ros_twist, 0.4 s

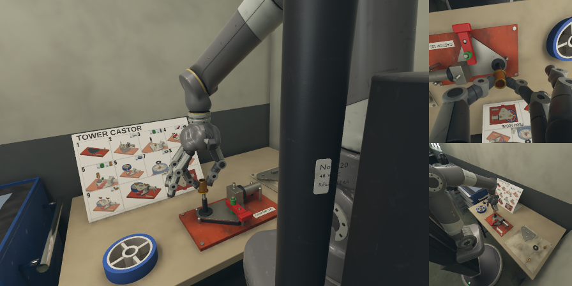R 346 258 132, -1 4 -100, -23 97 4, 17, tips 0 -22 175, 30 95 176, 0 18 177, -30 94 176. Base. Camera -244 256 435, 95 -7 -31, -9 -99 -6

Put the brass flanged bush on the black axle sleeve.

twist: {linear: {x: -0.001, y: -0.003, z: -0.033}, angular: {x: 0.01, y: 0.03, z: 0.00}}
gripper: {position: 0.002}
thumb: {thumb_x: 0.000, thumb_y: 0.000, thumb_z: 0.000}
index: {index_x: 0.000, index_y: 0.000, index_z: 0.000}
middle: {middle_x: 0.000, middle_y: 0.000, middle_z: 0.000}
ring: {ring_x: 0.000, ring_y: 0.000, ring_z: 0.000}
cmd_vel: {linear: {x: 0.000, y: 0.000}, angular: {z: 0.000}}
